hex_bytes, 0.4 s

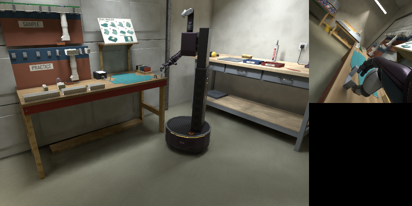R 102 486 2305, -34 92 -19, -80 -39 -45, 30, tips 13 18 104, 20 61 105, 5 61 105, -8 34 56, -18 33 50. Base. Camera 1301, 0 36 93, 100 -1 0

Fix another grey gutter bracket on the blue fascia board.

7F480581A8008008009F2800800800800800800800800800800800800800800800800800800
